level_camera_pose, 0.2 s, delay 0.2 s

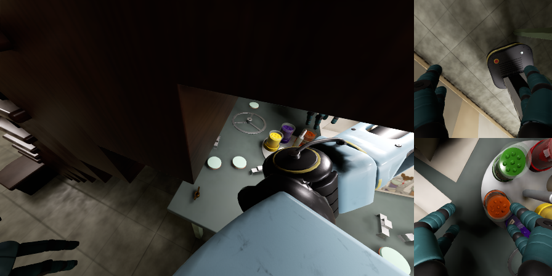R 477 380 461, 8 99 -15, -94 3 -33, 76, tips 19 -46 131, 19 46 131, -19 46 131, -19 -45 131. L -351 393 1, 0 100 0, 89 0 45, 112, tips 19 66 131, 19 -66 131, -19 -66 131, -19 66 131. Base. Head -47 46. Camera 514, 0 72 69, 100 0 0
R619595365508599485406503467076t500500500i500500500m500500500r500500500 L412598250500600500589500545112t500500500i500500500m500500500r500500500 B500500500 E500500

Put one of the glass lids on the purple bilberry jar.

R620593371528595488444506417076 E501500
